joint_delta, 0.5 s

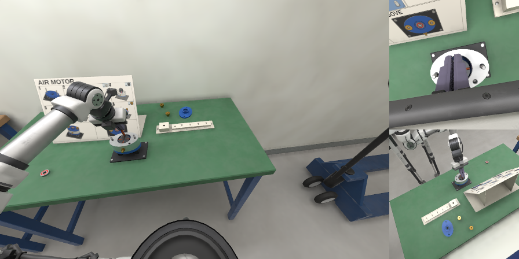R joints -85 97 78 109 90 77 -26, 736 225 146, 42 0 -91, -2 -100 0, 3. Torso joints 601. Camera 252 -13 547, 72 -12 -69, -16 -99 0

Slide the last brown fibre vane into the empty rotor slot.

R498491513507513490497497
